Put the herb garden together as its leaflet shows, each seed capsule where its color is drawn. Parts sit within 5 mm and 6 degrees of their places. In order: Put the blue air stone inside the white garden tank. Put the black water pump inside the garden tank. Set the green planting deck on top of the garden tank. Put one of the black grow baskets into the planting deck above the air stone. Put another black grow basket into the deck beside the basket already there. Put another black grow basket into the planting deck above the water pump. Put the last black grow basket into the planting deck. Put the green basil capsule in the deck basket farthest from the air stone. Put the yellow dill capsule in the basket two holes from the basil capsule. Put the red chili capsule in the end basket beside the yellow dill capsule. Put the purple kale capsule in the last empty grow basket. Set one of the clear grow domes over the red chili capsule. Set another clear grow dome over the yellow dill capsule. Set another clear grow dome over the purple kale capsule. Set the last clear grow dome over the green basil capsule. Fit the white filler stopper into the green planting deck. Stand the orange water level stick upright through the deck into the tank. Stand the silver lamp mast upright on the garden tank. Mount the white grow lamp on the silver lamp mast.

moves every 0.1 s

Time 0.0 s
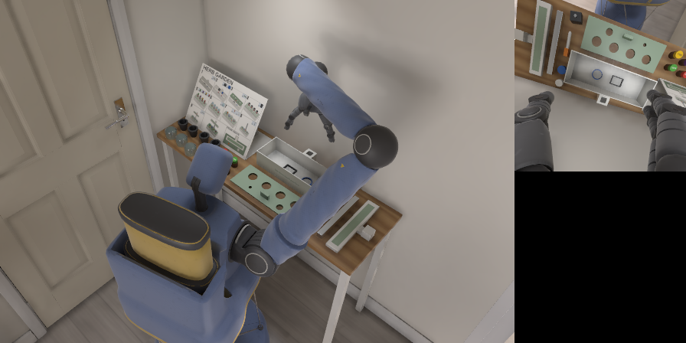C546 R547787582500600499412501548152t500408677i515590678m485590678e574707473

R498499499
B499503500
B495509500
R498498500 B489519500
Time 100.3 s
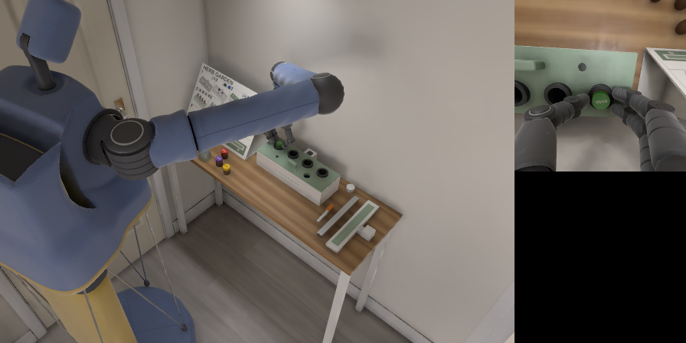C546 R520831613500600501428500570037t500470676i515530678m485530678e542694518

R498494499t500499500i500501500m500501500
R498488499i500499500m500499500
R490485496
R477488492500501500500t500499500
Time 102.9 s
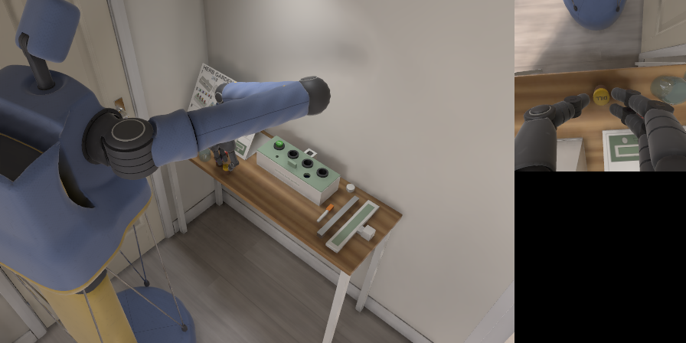C546 R462845593499600500436500577033t500472676i515527678m485526678e535708532

R498509499t500505500i500495500m500494500
Rt500505500i500495500m500495500
Ri500495500m500494500
Rt500499500i500495500m500499500
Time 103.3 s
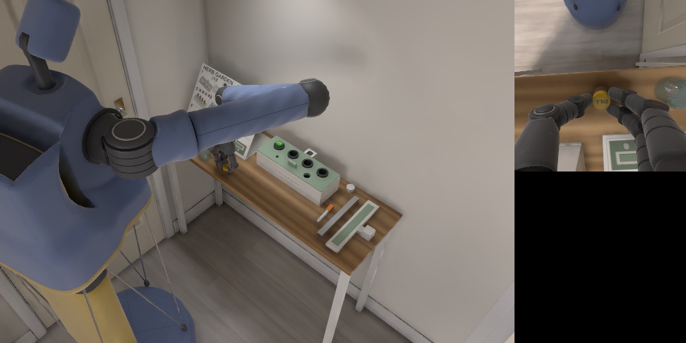C546 R462848593500600500436500577023t500476677i515522678m485522679e535710532

Rt500499500i500499500
Rt500504499i500499500m500497499
R499498500t500508498i500498499m500495498
R500492500t500507498i500498499e501492499
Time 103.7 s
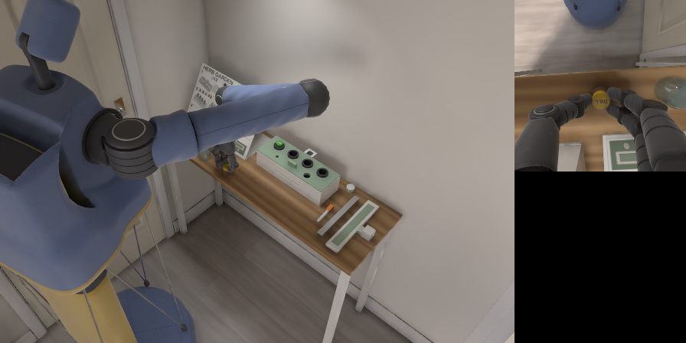C546 R462848593500600500436500577022t500476677i515521678m485521679e535710532

R503484499t500506498i500497498m500495498e502488496
R514476498500499500500
R527472496
R539470496500499500500i500496499m500494498
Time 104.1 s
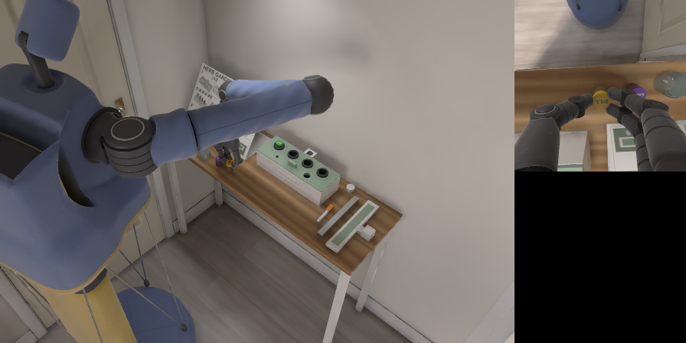C546 R468840592499600500435500576021t500477676i515521677m485521678e538703526

R544469496500498500500e515479465
R547471496t500506498e514480464
R547472497499498499500e513483465
R547473496t500507498e511484467
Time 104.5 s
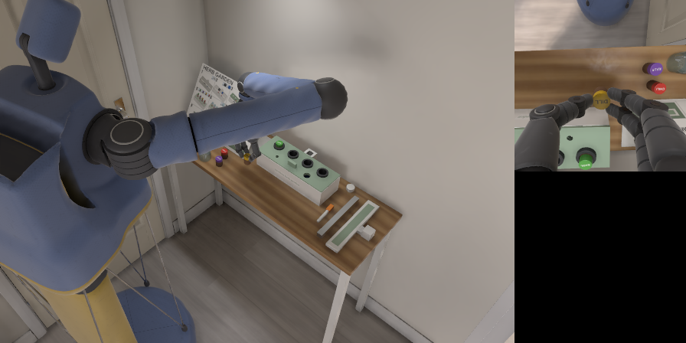C546 R488828591499600500433500575021t500477676i515521678m485521678e544694511

R547475496500499500500i500495499m500493498e510486466
R549475496500499500500e509488466
R549477495500498499500e507491470
R549478495e505491475
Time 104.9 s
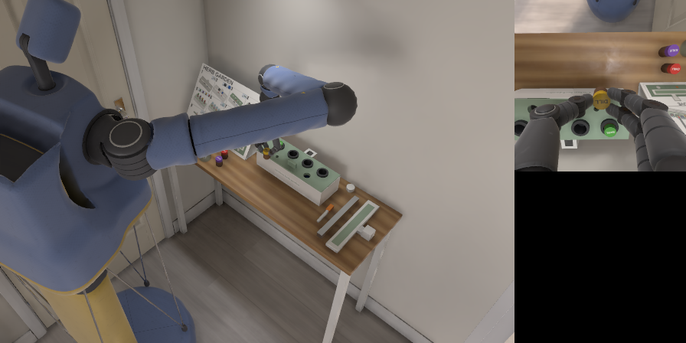C546 R509818589499600500432499573021t500477676i515521678m485521678e547689497

R550480496500499499500e505493475
R550482496500498499500e504494477
R550485495e503497481
R552490495500499499500e502499486
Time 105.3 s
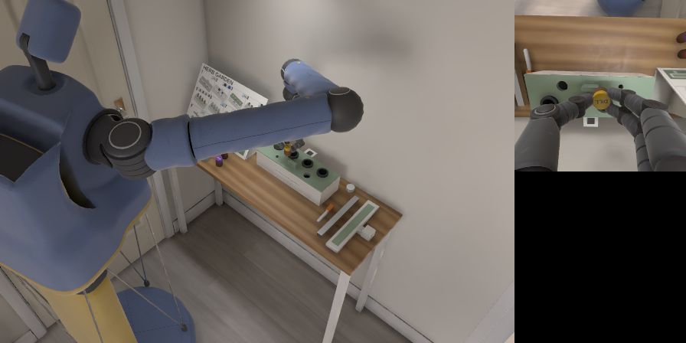C546 R530811586499600500430499572021t500477676i515521678m485520678e549685487

R550499495500499499500e502504490
R540512496500498499500e501507498
R526520498
R513520499
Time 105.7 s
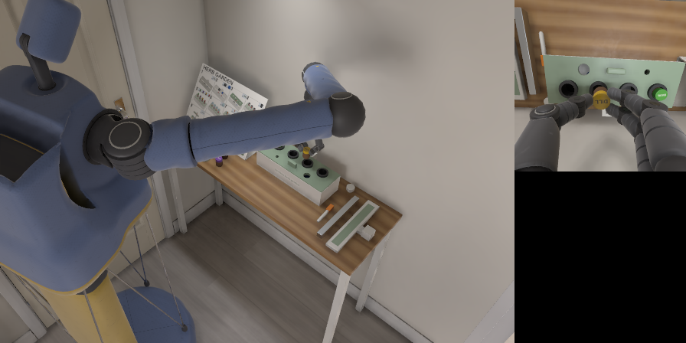C546 R548815585499600500429499570021t500477676i515521678m485520678e550687484

R504512499
R499505500
hold
hold
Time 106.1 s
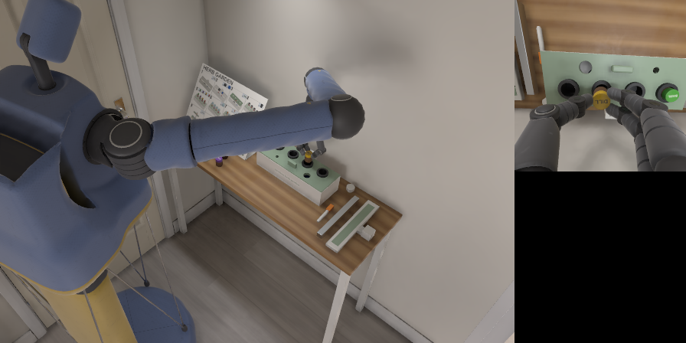C546 R549819585500600500429500570021t500477676i515521678m485520678e550689485

R498499499
hold
hold
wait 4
R498498500
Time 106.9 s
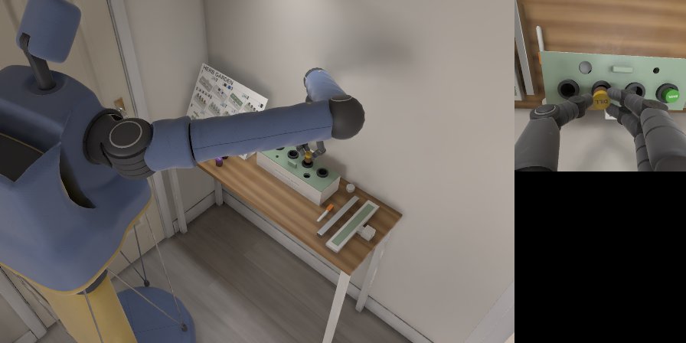C546 R549820585500600500429500570021t500477676i515521678m485520678e550689484

hold
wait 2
R499504501500499500500
R499511502
R498518502
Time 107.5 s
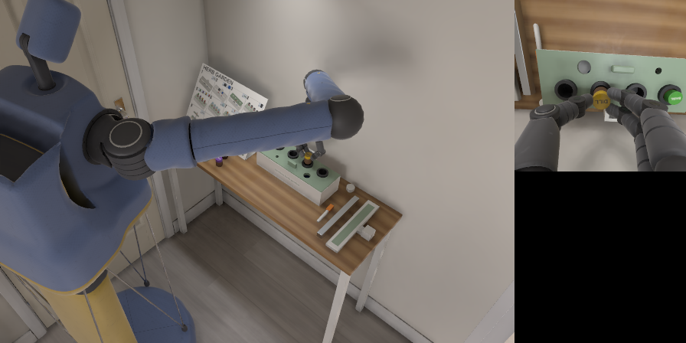C546 R549823585500600500428500569021t500477676i515521678m485520678e550690486

R498520501
R499518500
R499512499
R498505499
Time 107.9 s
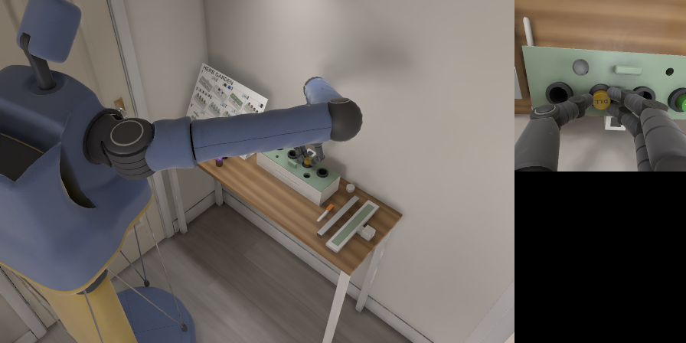C546 R549831585500600500428500569021t500477676i515521678m485520678e550694488

hold
hold
Rt500506498i500496499m500496499
Rt500502500i500499500m500498500
Rt500499500i500501500m500501500
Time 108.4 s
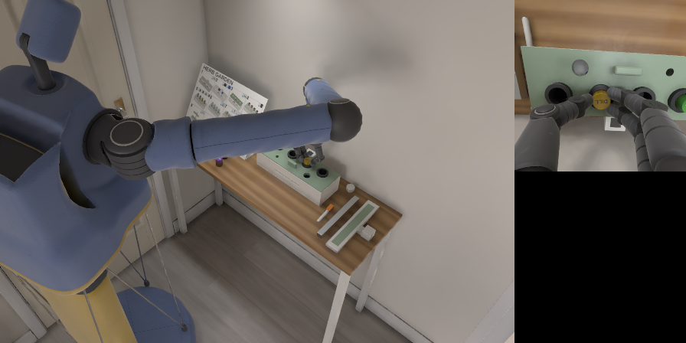C546 R549830585500600500428500569021t500477677i515521678m485521678e550695488

Rt500498500i500502500m500502500
Rt500497500i500504500m500504500
Rt500496500i500505500m500505500
Rt500495500i500507500m500507500
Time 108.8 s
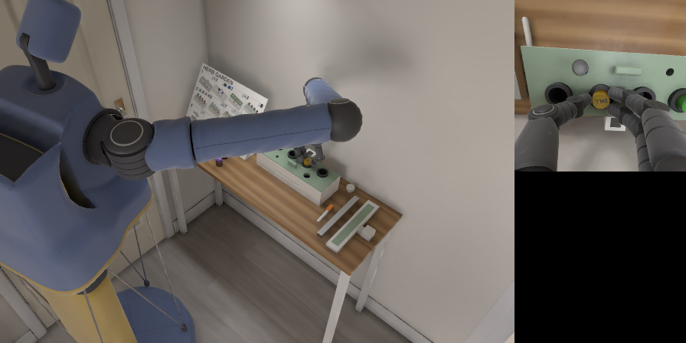C546 R549831585500600500428500569027t500473677i515523678m485523678e550695488

Rt500497499i500506500m500507500
Ri500505500m500506500
Ri500502500m500502500
Ri500499500m500499500
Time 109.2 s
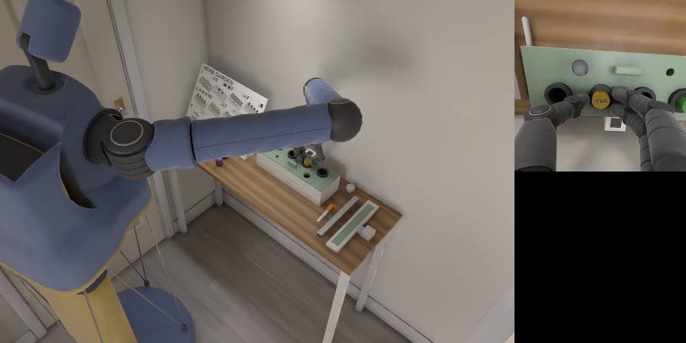C546 R549831585500600500428500569036t500471676i515529678m485530678e550695488

hold
R499496500t500498500i500501500m500501500
R498490500i500501500m500501500e500496500
R495483500e500493499
R482478504e499492503
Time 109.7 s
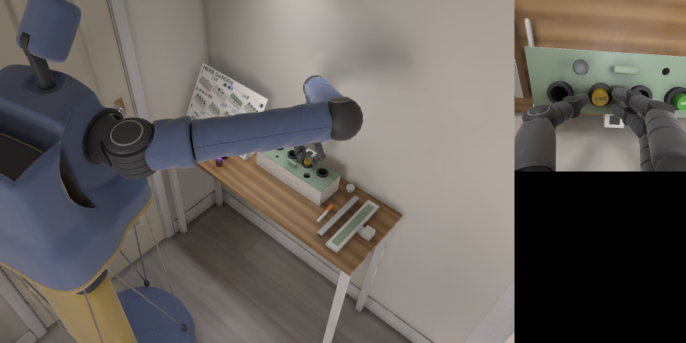C546 R548827586500600500428500569038t500469676i515529678m485530678e550693487

R468477510e497491511
R456482515e496493518
R449489517e495498524
R447495518e494499527
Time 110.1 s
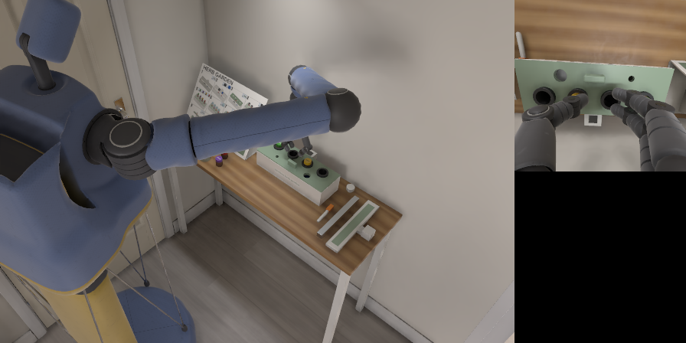C546 R532820591500600500428500569038t500469676i515529678m485530678e548689493

R446499517
R447501517
R446503517e491505533
R446505517e488505537
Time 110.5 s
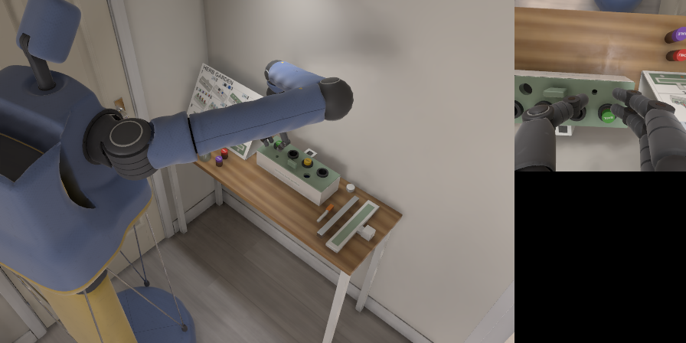C546 R511821599500600500428500570038t500469676i515529678m485530678e545690507

R446505518e487506537
R446507517e485509538
R447508517e484509538
R448510517e482511539
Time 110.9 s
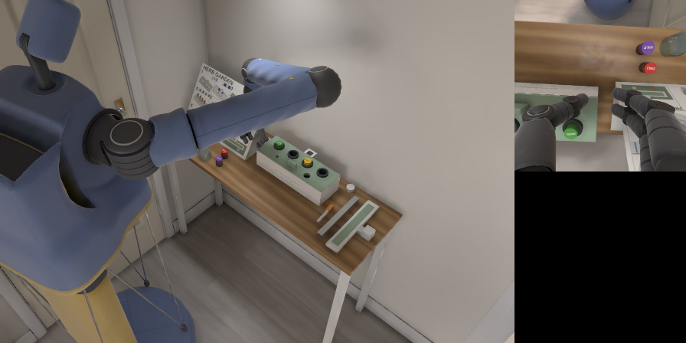C546 R489825607500600500428500569038t500469676i515529678m485530678e539692524

R448511517e481514538
R448515516e480516537
R450517516e477518538
R458520514e479517533
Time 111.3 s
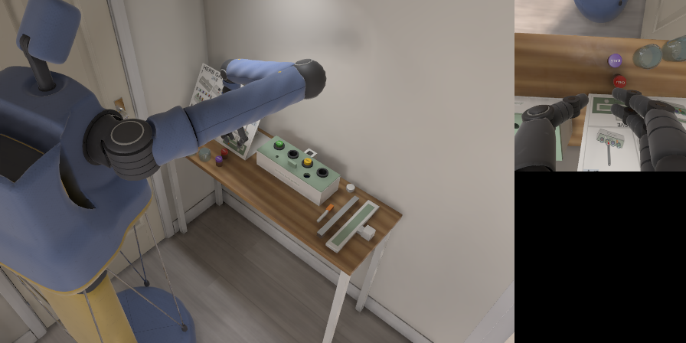C546 R468831615500600500428500569038t500469676i515529678m485530678e530697541

R466522511
R479519505
R491512501
R498505500
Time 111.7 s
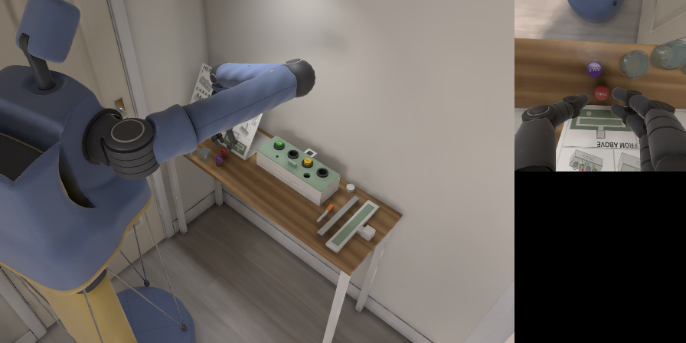C546 R459839618500600500428500569038t500469676i515529678m485530678e525703549

R499502499
R499500500
hold
R498499500
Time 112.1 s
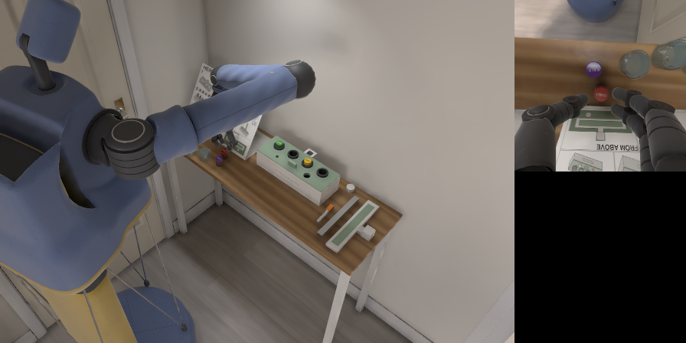C546 R458840618500600500428500569038t500469676i515529678m485530678e525704549

hold
hold
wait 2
R499506500
R499514500t500503500i500496500m500496500
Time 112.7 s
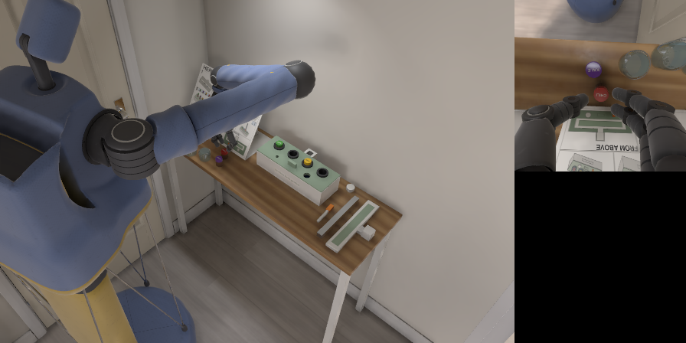C546 R458841618500600500428500569038t500469676i515529678m485530678e525704549

R499518499t500504500i500495500m500495500
R499515499
R499509499t500504500i500495500m500495500
Rt500504500i500495500m500495500
